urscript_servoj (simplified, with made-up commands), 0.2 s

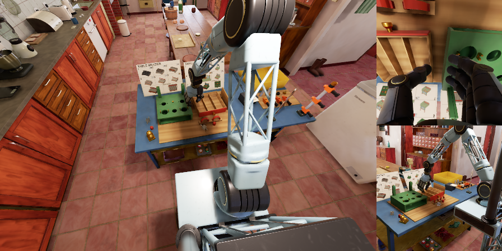R joints 4 33 11 110 -14 27 -78, 732 53 148, 19 1 -98, -7 100 -1, 37, tips 0 -31 176, 30 29 178, 0 29 178, -30 29 178. Torso joints 560. Base. Camera 12 194 860, 57 -8 -82, -14 -99 0
servoj([0.0720, 0.5754, 0.1939, 1.9151, -0.2450, 0.4791, -1.3535])
rq_move(194)
set_thumb([0.000, -0.031, 0.176])
set_index([0.030, 0.029, 0.178])
set_middle([0.000, 0.029, 0.178])
set_ring([-0.030, 0.029, 0.178])
set_torso([0.560])
set_base([0.000, 0.000, 0.0000])

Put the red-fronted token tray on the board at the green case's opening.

servoj([0.2064, 0.5824, 0.2324, 1.9228, -0.2501, 0.4416, -1.4797])
set_thumb([0.000, -0.030, 0.176])
set_ring([-0.030, 0.028, 0.179])
